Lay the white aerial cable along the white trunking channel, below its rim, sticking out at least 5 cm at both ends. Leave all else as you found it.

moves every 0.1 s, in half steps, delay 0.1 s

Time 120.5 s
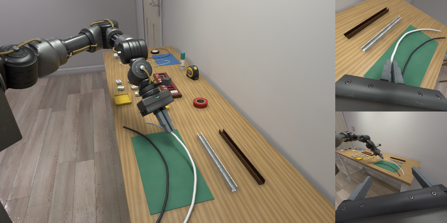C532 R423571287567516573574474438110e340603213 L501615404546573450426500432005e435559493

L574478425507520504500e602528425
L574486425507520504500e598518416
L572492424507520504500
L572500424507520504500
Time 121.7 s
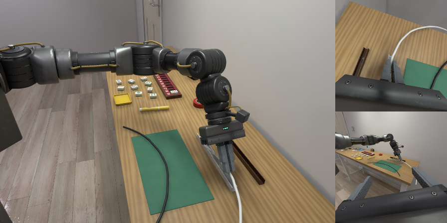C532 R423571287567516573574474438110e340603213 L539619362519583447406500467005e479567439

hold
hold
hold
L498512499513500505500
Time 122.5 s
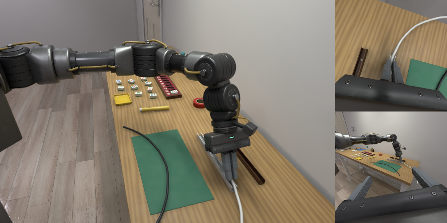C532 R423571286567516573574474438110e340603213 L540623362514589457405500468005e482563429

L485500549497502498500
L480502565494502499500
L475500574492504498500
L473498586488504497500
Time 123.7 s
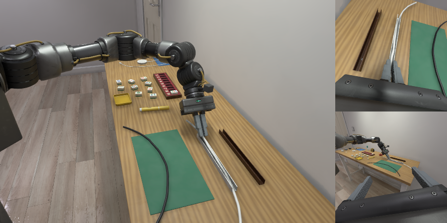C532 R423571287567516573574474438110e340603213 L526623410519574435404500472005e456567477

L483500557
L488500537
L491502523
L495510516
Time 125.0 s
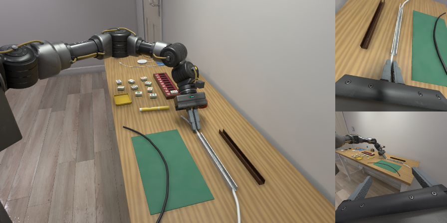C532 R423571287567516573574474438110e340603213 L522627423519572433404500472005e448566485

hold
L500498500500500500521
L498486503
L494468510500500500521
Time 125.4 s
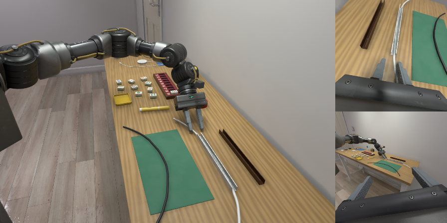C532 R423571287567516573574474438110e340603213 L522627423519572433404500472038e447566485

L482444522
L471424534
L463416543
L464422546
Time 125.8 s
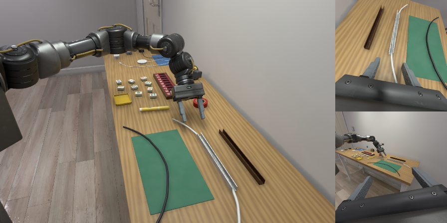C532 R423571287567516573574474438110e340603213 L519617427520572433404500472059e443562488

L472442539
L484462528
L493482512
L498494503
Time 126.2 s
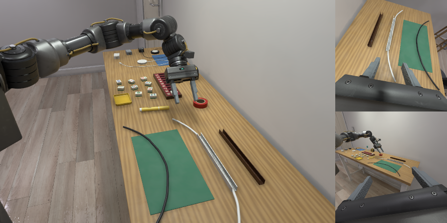C532 R423571287567516573574474438110e340603213 L514604435520571433404500472059e438560492

hold
hold
hold
hold
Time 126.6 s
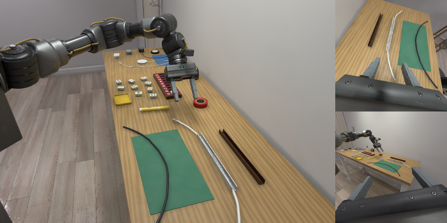C532 R423571287567516573574474438110e340603213 L513604436519571433404500472059e438559491

hold
hold
hold
hold
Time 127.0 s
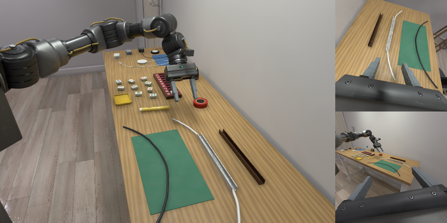C532 R423571287567516573574474438110e340603213 L513604436519571433404500472059e438559491

done
